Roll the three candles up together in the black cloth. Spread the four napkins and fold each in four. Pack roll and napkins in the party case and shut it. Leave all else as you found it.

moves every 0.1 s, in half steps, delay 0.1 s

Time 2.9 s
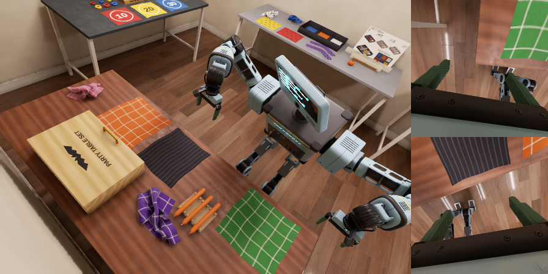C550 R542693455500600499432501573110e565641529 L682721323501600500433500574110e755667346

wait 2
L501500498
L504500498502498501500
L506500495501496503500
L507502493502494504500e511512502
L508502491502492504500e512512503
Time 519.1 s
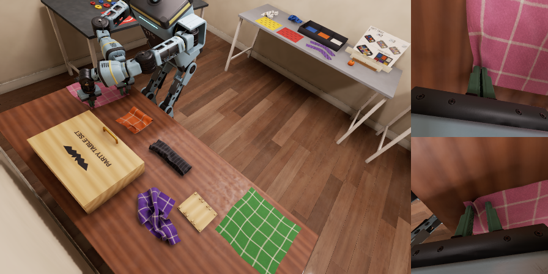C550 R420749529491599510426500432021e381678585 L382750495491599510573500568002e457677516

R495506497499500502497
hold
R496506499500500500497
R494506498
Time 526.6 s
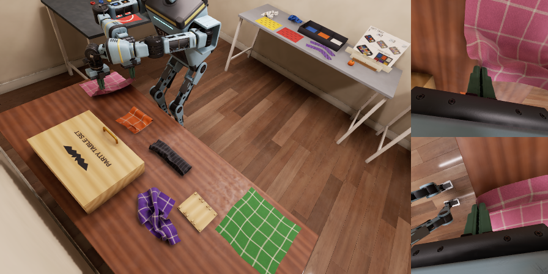C550 R431728546509599491429500430002e375670610 L395729511508599491571500570002e464665536

R513500495 L513500495 B502493500
R514500493 L514500493 B502492500
R516500491 L517500492 B503491501
R518500491 L519498493 B503490501
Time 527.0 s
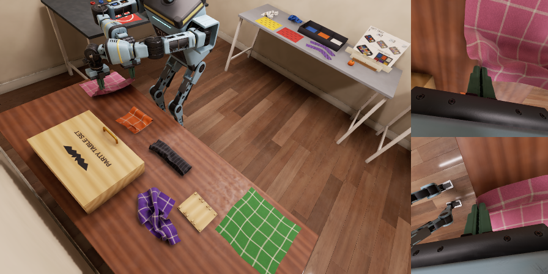C550 R431728546509599491429500430002e375670610 L395729511508599491571500570002e465664533

R521500490 L521500490e522486474 B503489500
R523500491 L524500490 B504488500
R524500490 L524500490 B504487500
R525500488 L525500488 B504486501
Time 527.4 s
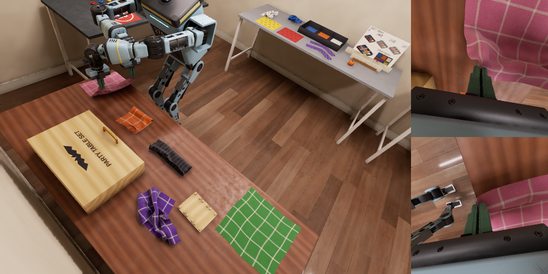C550 R431728546509599491429500430002e373671608 L395729511508599491571501570002e466662529

R528500487 L527500489 B505485501
R528500487 L529498489 B505485500
R529500486 L528500487501500498500 B505485500
R531500487 L528500487 B504484500
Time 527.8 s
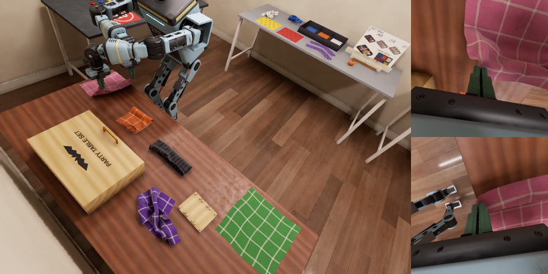C550 R431728546509599492429500430002e372671607 L395729511508599491571501571002e466661526

R531500487 L531500487 B504484501
R529500489e524492482 L531500487 B505484501
R531500487 L531500487 B505484501
R529500486 L529502486 B505484500
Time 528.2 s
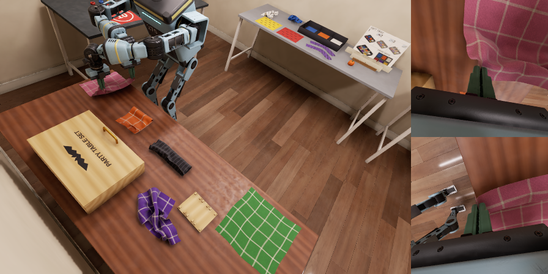C550 R431728547509599492429501430002e371671606 L395729511509599491571500571002e466660525

R528500487 L528500487 B505484500
R528498487 L528498490e529486486 B505485500
R528500487 L527500489 B504486501
R525500488 L527500489 B504486501
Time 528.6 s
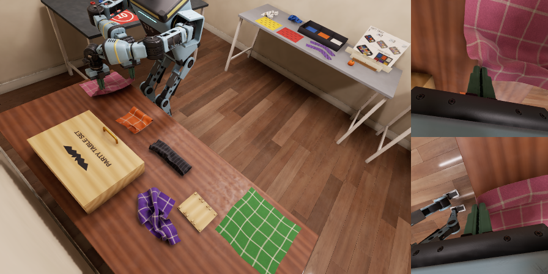C550 R431728547509599492429501429002e370670605 L395729511509599491571500571002e466658524

R527500489499500502500 L527502489 B504487500
R522500489 L521500490 B504488500
R521500490 L521500490 B503489500
R520500492 L520500492 B503489500
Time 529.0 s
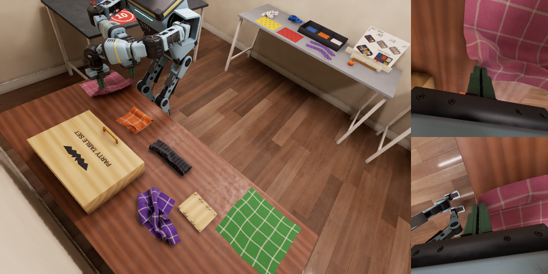C550 R431728546508599491429500429002e370671605 L395729511509599491571500571002e465658524

R517498492 L517498492 B503490500
R513500495 L513500495 B503492501
R511500495 L512500493 B502494501
R511500495 L511500495 B501495500
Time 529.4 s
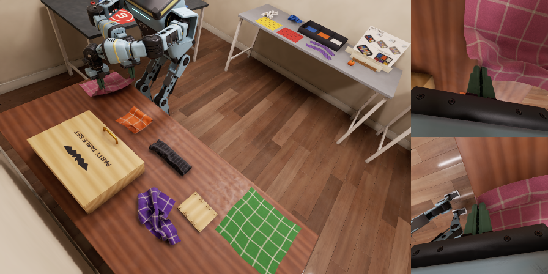C550 R431728547509599491429500429002e370671605 L395729511509599491570500571002e465657524

R509500497 L508500498 B501496500
R506500499 L506500499 B501497500
hold
hold
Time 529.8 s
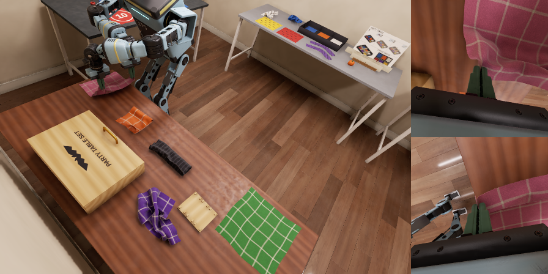C550 R431728547509599491429500429002e370671605 L395729511509599491571500571002e465657524

hold
hold
R500500500
hold
hold
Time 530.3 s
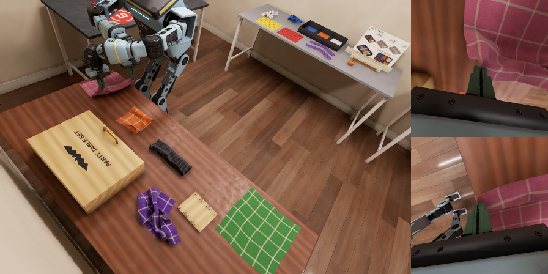C550 R431728547509599491429500429002e370671605 L395729511509599491571500571002e465657524

R499498502498500499500 L499498502498500499500
R495496504497500498500 L495496504497500498500
R490494508496500495500 L490492508496500495500
R488492511495498494500 L489490509495498494500
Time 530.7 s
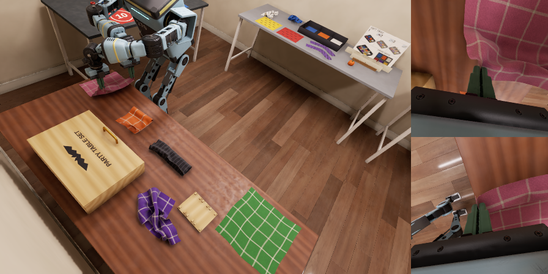C550 R430727547510599489429500429002e367671606 L394728512511599490571500571002e463657525

R483488515493498493500 L485488514491498492500
R482486516491498489500 L483488515490500490500
R480488518489500488500 L480490518491500489500
R479492520491500489500 L480492518491500489500
